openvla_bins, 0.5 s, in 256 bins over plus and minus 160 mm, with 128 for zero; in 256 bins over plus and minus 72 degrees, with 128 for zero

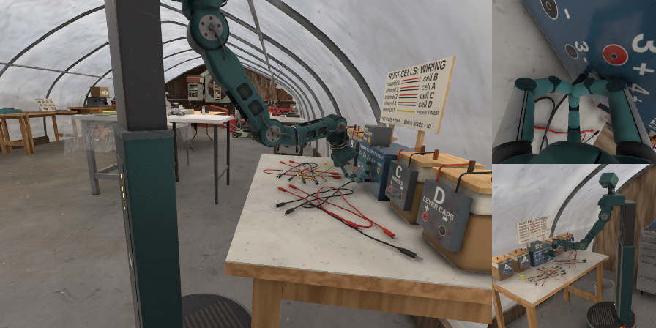R 444 62 929, 59 80 -13, 21 -31 -93, 2, tips 0 -12 136, 4 2 133, -10 6 139. Base. Camera 327, 2 -97 -25

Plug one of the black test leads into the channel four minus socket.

120 127 129 128 128 128 0 128 128 128 128 128 128 128 128 128 128 128 128
